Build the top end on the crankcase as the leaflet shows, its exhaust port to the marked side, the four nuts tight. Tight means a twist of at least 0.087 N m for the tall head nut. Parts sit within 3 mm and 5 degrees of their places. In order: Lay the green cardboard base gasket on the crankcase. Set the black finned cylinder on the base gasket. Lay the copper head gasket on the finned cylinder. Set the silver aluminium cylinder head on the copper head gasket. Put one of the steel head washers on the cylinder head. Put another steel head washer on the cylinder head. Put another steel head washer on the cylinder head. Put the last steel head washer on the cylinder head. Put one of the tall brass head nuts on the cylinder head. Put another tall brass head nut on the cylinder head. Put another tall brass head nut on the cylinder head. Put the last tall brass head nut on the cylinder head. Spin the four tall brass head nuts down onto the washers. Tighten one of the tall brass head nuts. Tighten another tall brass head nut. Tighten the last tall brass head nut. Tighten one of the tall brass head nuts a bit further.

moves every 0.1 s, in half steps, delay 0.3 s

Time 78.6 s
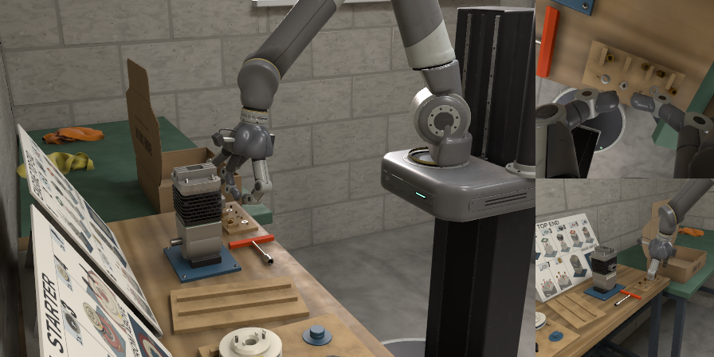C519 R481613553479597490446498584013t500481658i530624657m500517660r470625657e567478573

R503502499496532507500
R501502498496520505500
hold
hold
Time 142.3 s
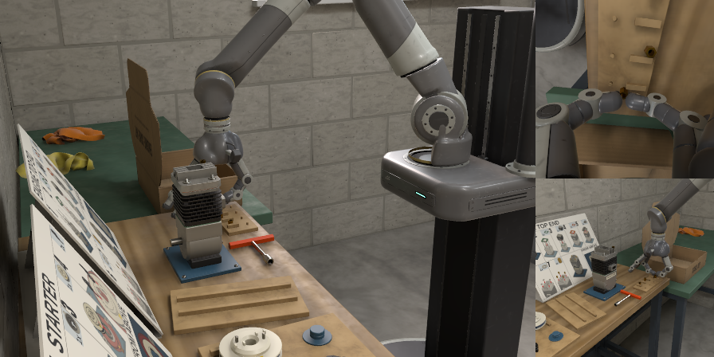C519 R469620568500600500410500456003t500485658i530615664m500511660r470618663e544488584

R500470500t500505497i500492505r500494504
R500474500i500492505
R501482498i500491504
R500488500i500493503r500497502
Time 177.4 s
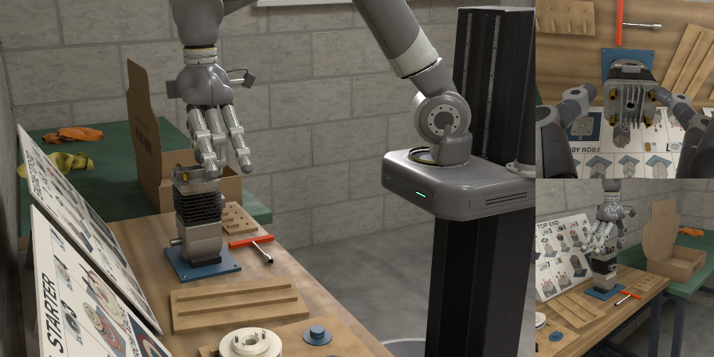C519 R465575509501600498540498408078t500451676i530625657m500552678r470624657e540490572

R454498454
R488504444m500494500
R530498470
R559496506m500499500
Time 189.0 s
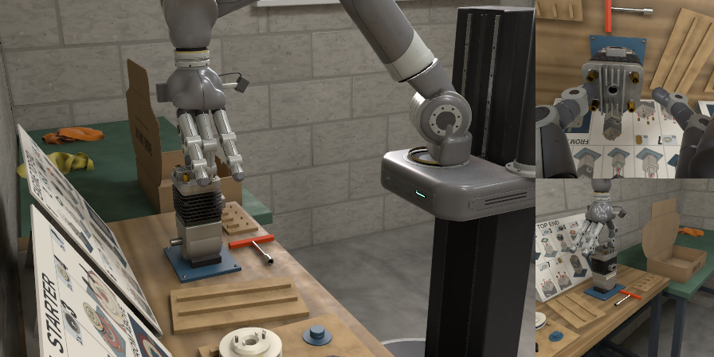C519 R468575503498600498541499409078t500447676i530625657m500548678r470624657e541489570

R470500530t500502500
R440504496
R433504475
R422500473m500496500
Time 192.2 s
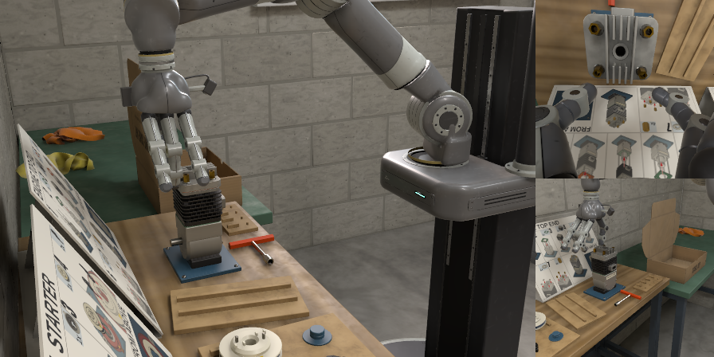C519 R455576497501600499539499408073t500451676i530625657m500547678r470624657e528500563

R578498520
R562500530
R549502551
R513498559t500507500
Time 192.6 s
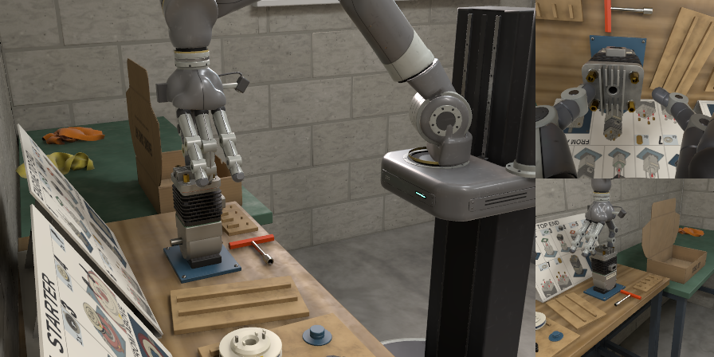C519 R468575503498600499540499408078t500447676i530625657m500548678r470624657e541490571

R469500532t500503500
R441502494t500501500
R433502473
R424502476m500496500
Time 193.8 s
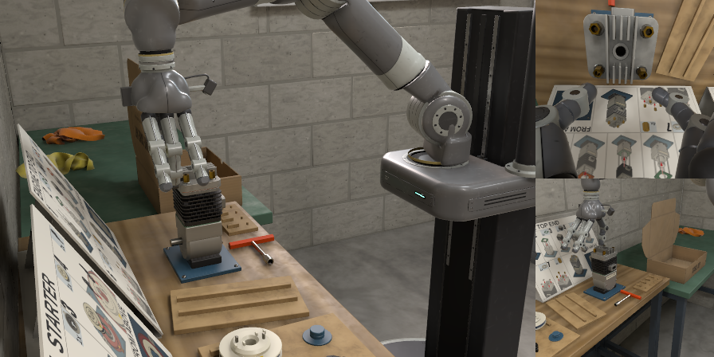C519 R455576497501600499539498408073t500451676i530625657m500547678r470624657e528500564

R575498521t500504500
R561500532
R549504551
R514498557t500506500
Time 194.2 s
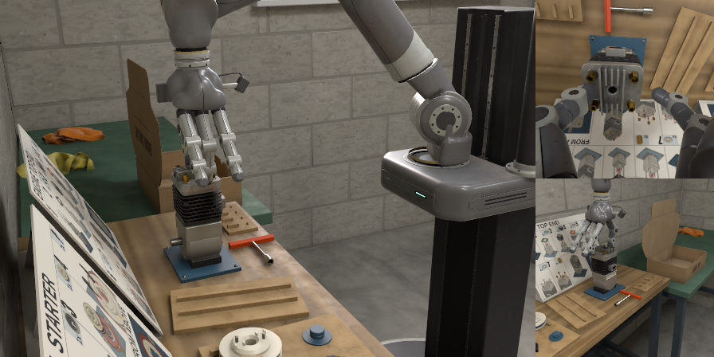C519 R468575503498600499540499408077t500447676i530625657m500547678r470624657e541489571

R470500530t500502500
R441502494
R433502475
R422500475
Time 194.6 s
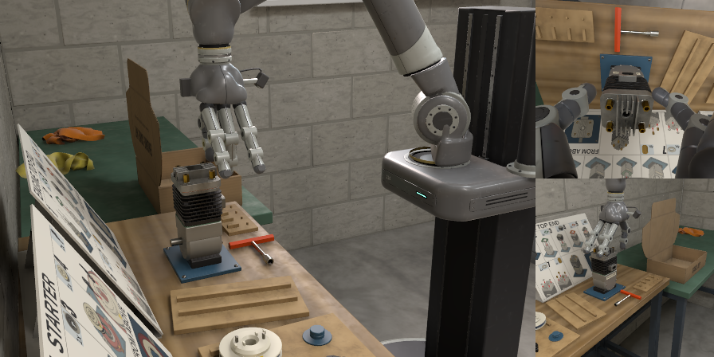C519 R472575513500600498539498408074t500450676i530625657m500547678r470624657e547486575

R428506477m500495500
R438500470m500498500
R452498451
R487506441m500493500
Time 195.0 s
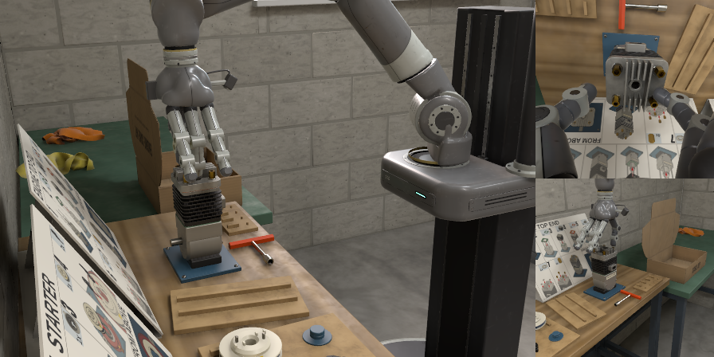C519 R458575507503600498540497408078t500450676i530625657m500552678r470624657e533495570

R530498470m500498500e508494496
R559496506
R564496529m500501500
R578500525t500502500
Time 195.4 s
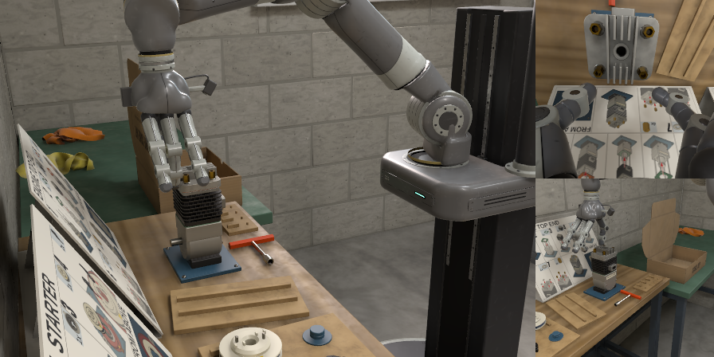C519 R455576497501600499539498408073t500450676i530625657m500547678r470624657e528500564

R576498519t500504500
R562500530
R549502551
R516498557t500507500
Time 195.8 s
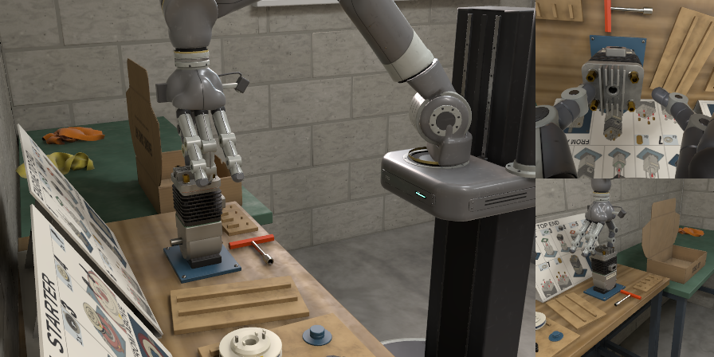C519 R468575503498600499540499408077t500447676i530625657m500547678r470624657e541490571

R469500532t500502500
R440502496
R433502473
R424502474m500496500
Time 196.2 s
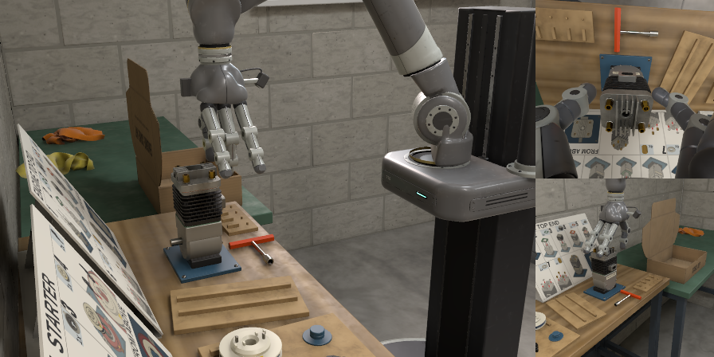C519 R472575513500600498539498408074t500451676i530625657m500548678r470624657e547486575

R428506477
R438500470
R454500452
R489504442m500494500
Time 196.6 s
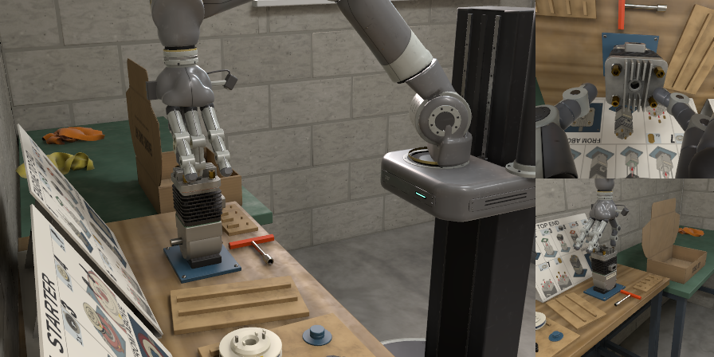C519 R458575507502600498539497408079t500451676i530625657m500553678r470624657e533496570

R530498470m500498500e509492499
R558496508
R566498529m500501500
R579500523
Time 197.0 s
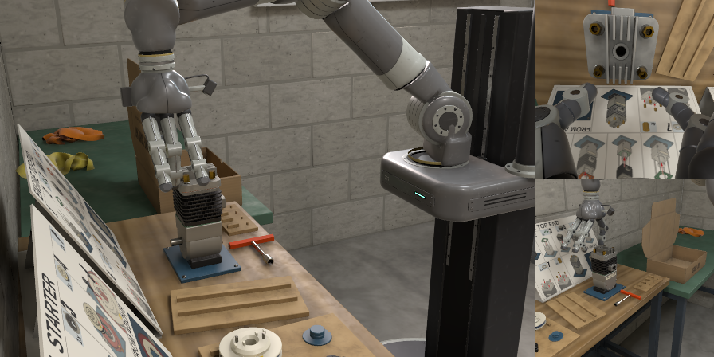C519 R455575497501600499539498408073t500451676i530625657m500547678r470624657e528500564

R574498519
R561500532
R549504551
R519498558t500506500
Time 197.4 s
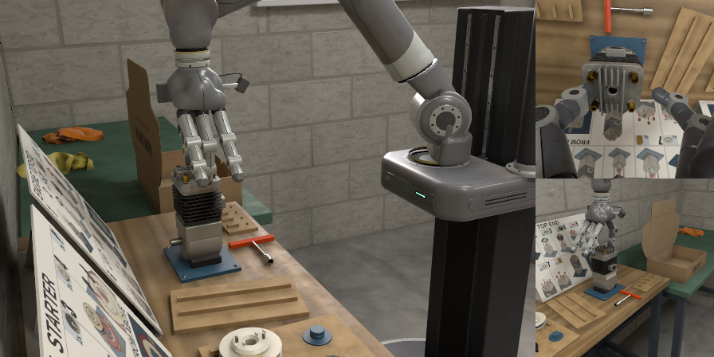C519 R468575503498600499540499408077t500447676i530625657m500548678r470624657e541490571

R499500544t500502500
hold
hold
hold
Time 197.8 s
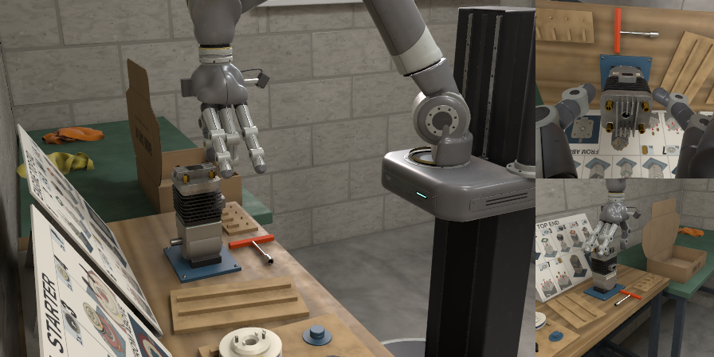C519 R475575514500600498539498408074t500450676i530625657m500548678r470624657e549485576

R468500490
R440500479500498500500
R431504472
R426502477m500495500
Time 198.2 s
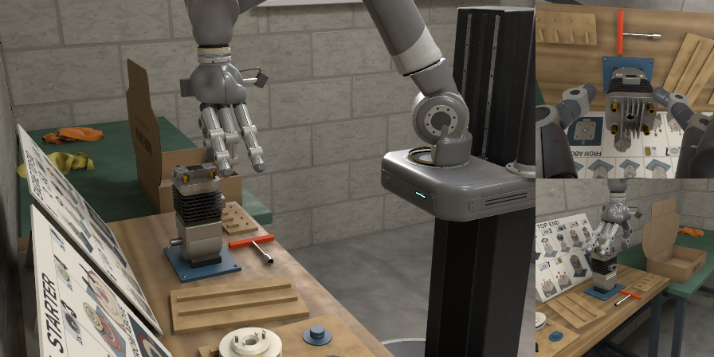C519 R472575513500600498539498408074t500450676i530625657m500548678r470624657e546486575

R430502476
R438500470m500498500
R452500453
R489506442m500494500
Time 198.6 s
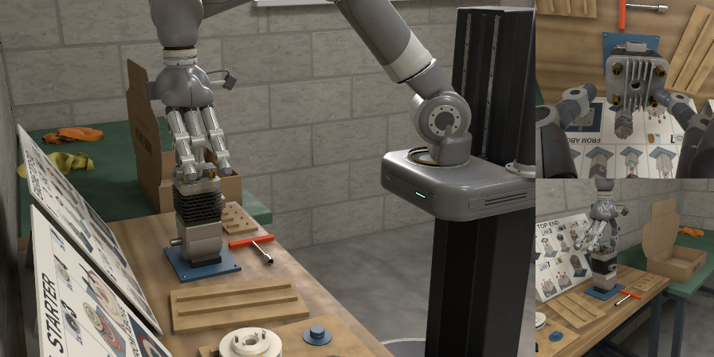C519 R458575507503600498540497409078t500450676i530625657m500551678r470624657e532496570

R531498468m500498500e508492496
R558496508m500499500
R566498531m500501500
R580500527
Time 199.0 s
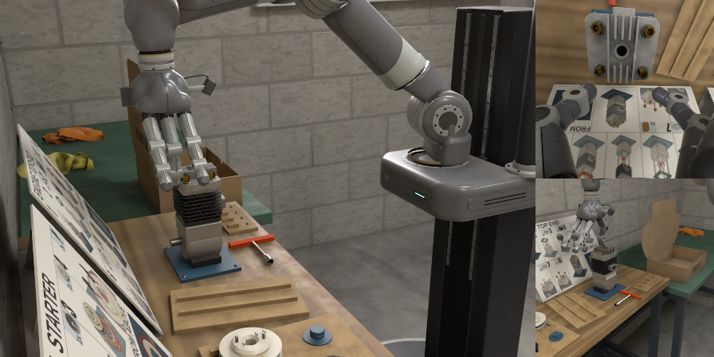C519 R455575497501600499540498408073t500450676i530625657m500547678r470624657e528500564

R576498519
R562500530
R547504550
R516500557t500506500
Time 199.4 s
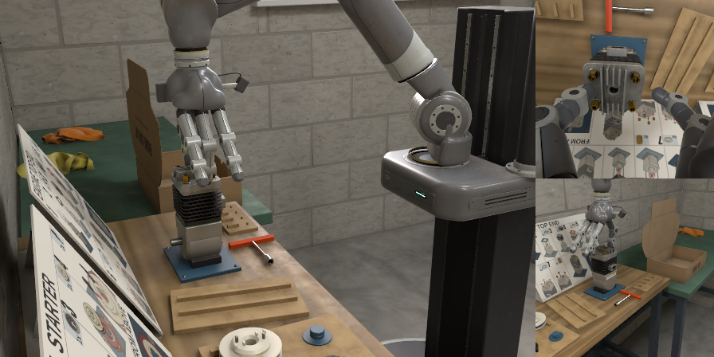C519 R468575503498600499541499409077t500448676i530625657m500548678r470624657e541490571

R471500531t500502500
R441502494
R433502475
R422500475m500496500
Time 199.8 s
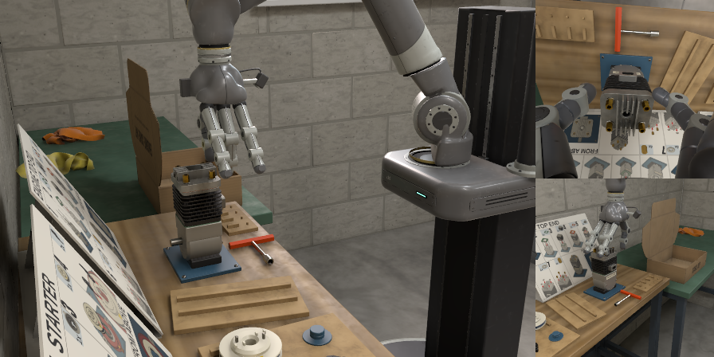C519 R472575513500600498540498408074t500450676i530625657m500548678r470624657e546486575

R428504477m500495500
R438500470m500498500
R454500452e459540464
R489506442m500494500
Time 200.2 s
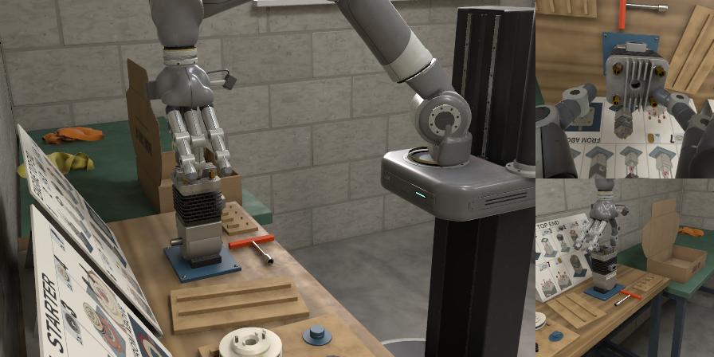C519 R458575507502600498540497409080t500450676i530625657m500553678r470624657e532496570

R530498470m500498500
R559496506
R567498527m500501500
R578502526
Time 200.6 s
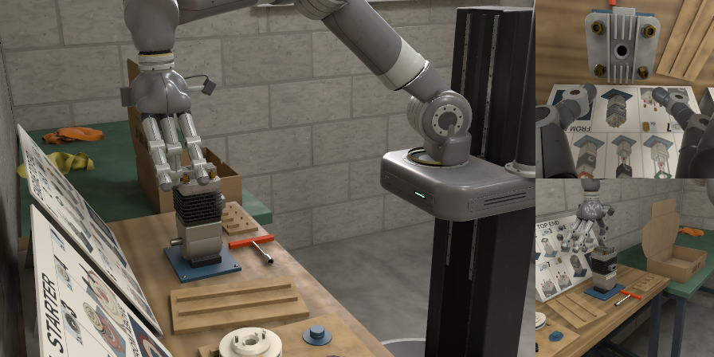C519 R455575497501600499540498408074t500450676i530625657m500547678r470624657e528500564

R576498519t500504500
R562498530
R547502550
R514500557t500506500
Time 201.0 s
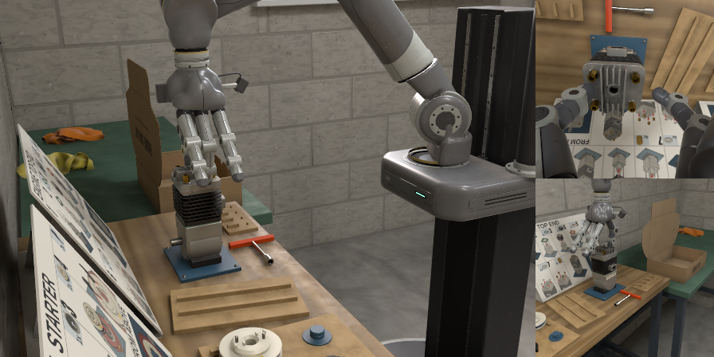C519 R468575503498600499541499409077t500447676i530625657m500548678r470624657e541490571

R469500532t500502500
R441502494
R433502473e430544484
R424502476m500495500
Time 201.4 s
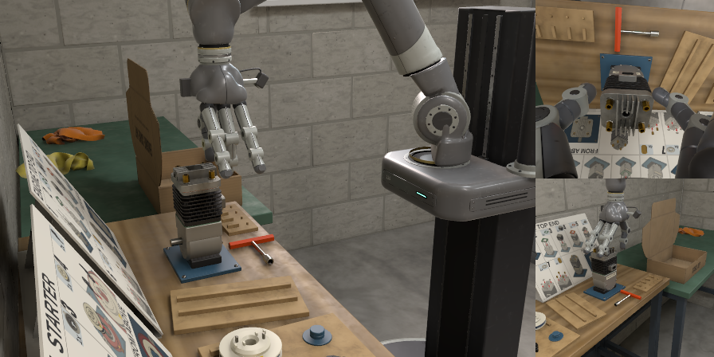C519 R472575513500600498540498408074t500450676i530625657m500548678r470624657e546486575

R427504479m500495500
R438500470m500498500
R454500452
R489506442m500493500
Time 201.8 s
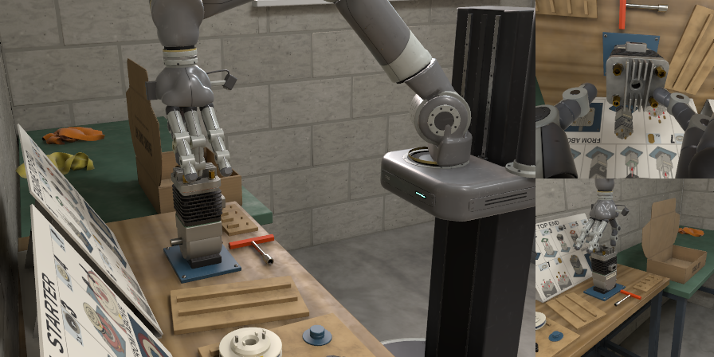C519 R458575507502600498540497409080t500450676i530625657m500553678r470624657e532496571

R531498468m500498500
R557496505
R564496529m500501500
R576500524
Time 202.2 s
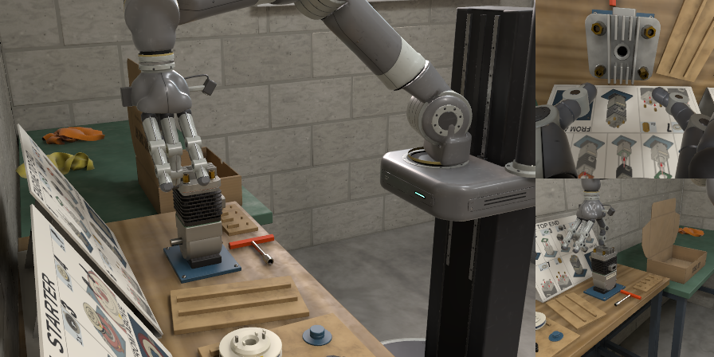C519 R455576497501600499540498408073t500450676i530625657m500547678r470624657e528500564

R576498519t500504500e555460532
R562500530
R545504550t500504500
R517500560t500506500
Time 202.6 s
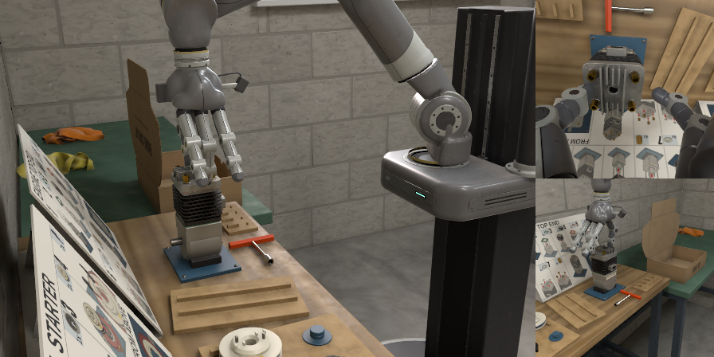C519 R469575503499600499540499409078t500447676i530625657m500548678r470624657e540490571

R499500544t500502500
hold
hold
hold
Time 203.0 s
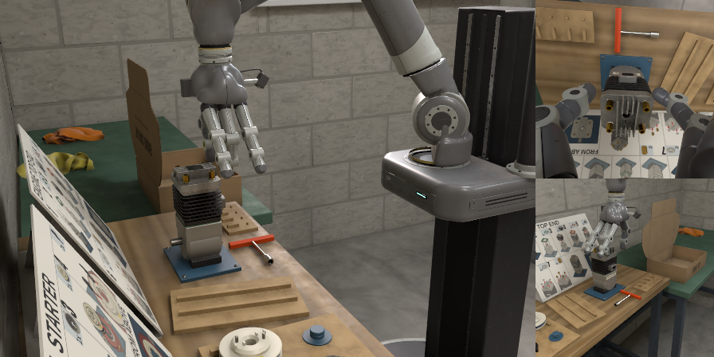C519 R474575514500600498540498408074t500451676i530625657m500548678r470624657e549485577

R499492502t500504495m500496496
R497486501500502500500t500509489m500488484
R498480499499508497500t500512483m500487483
R497476501497514497500t500511486m500490488
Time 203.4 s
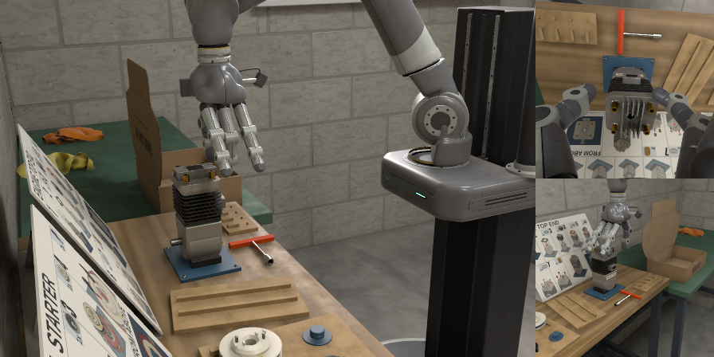C519 R474575514501600498540498408071t500452675i530625657m500546677r470624657e549485576

R493480502493526496500t500508491m500490495
R491486501490540493500m500490499
R489496503487550489500t500503499m500488500
R486504504485556487500t500502501m500490500
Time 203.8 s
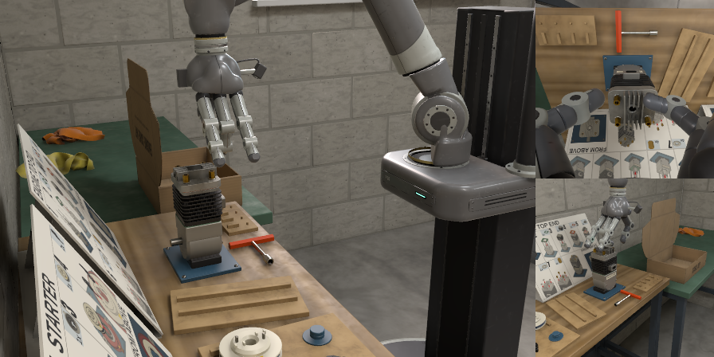C519 R473570514502600495528495404042t500466659i530625657m500531660r470624657e549485577

R487506502486558483500t500505502m500495500
R487506502487558481500t500512501m500496500
R487506502488558479500t500503500i500499501m500497499r500499501
R488504505490558480500t500506497i500496503m500488494r500497503
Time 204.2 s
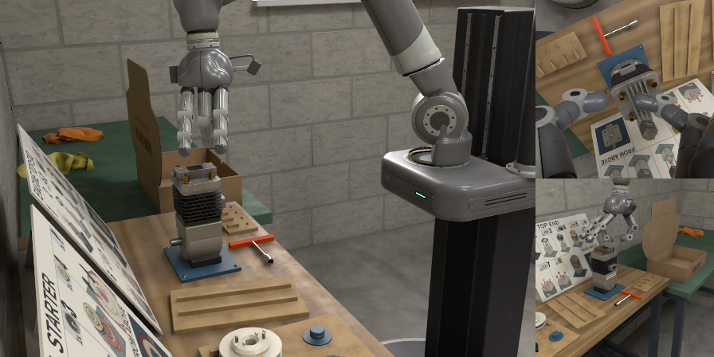C519 R471570514508598483485484402026t500470657i530625657m500519660r470624657e547486578

R486506504490556478500t500503500i500499500m500499500r500501500e487508515
R487506502491552476500t500504501i500501499m500503502e483510515
R489508503492546479500t500504501e486510510
R493512502493536481500t500503498i500499501m500495497r500498502e489508507
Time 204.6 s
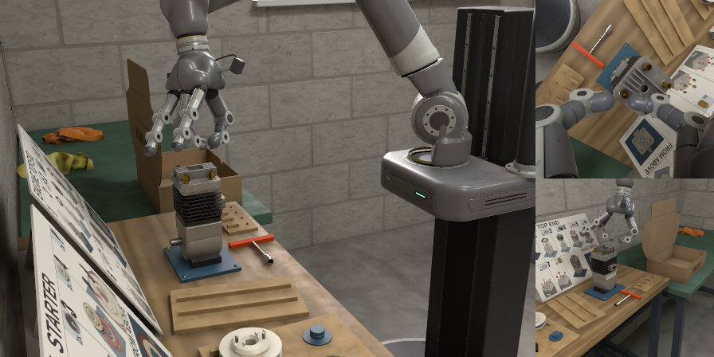C519 R468571514513595470441483421011t500477657i530622659m500511657r470623658e545487580

R497516501495522488500t500502500i500501500m500501500r500499500e490506505
R496518501498512493500
R498518499499506497500i500501499r500501499
R500516500r500503497
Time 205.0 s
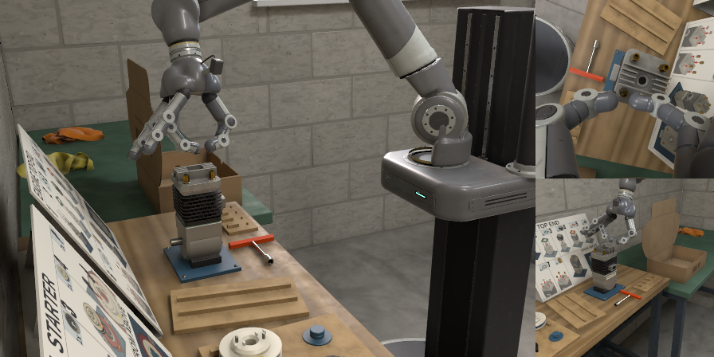C519 R466574514517591462420490441009t500481657i530624658m500513658r470624658e542489582

R502510501r500503497
R500506500i500503497r500505496
hold
Rr500505496
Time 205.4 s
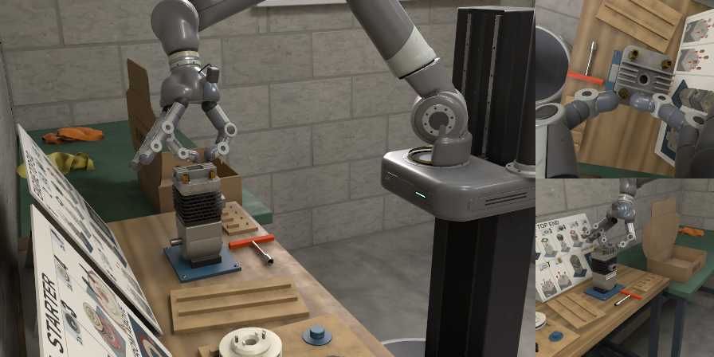C519 R466577514517590461418491444012t500481658i530622659m500517660r470620661e541490583

hold
hold
hold
hold
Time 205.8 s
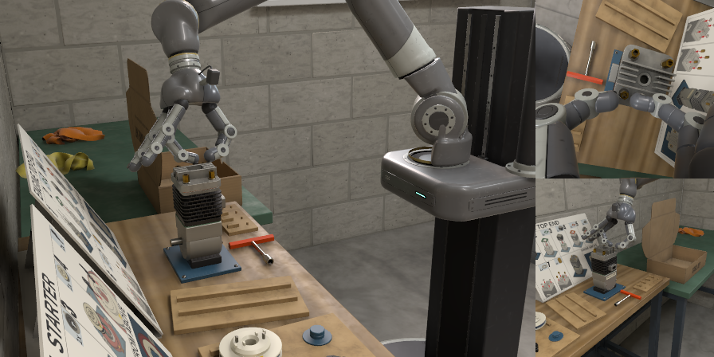C519 R466577514517590461418491443012t500481658i530622659m500517660r470624657e541490583

R502500501
hold
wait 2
Rt500505500i500502498m500495500
hold
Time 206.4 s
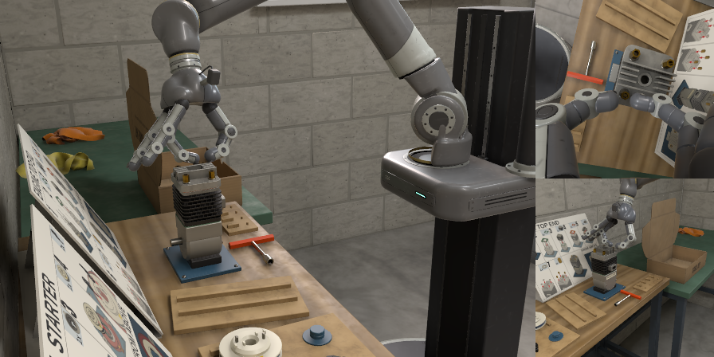C519 R466577514517591461418491443012t500481658i530622659m500517660r470625657e541490583

Rt500505500m500495500
Rt500504500i500503497m500495500
Rt500504500m500500499
Rt500504500m500500499
R500500500502514494500t500504497i500502498m500491495r500498502
